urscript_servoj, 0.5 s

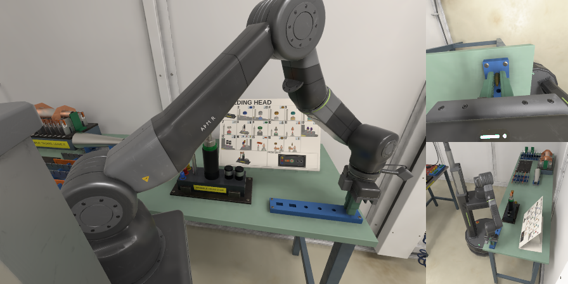R joints 82 63 65 0 52 33, 84 -621 33, 0 0 -100, -91 42 0, 11. Torso joints 495. Base. Camera -247 -154 504, 87 -16 -46, -22 -97 -6
servoj([1.4253, 1.0970, 1.1283, -0.0049, 0.9113, 0.5832])
rq_move(229)
set_torso([0.495])
set_base([0.000, 0.000, 0.0000])

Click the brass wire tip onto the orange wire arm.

servoj([1.4211, 1.0572, 1.1395, -0.0051, 0.9404, 0.5876])
rq_move(254)
set_base([0.000, 0.000, 0.0001])
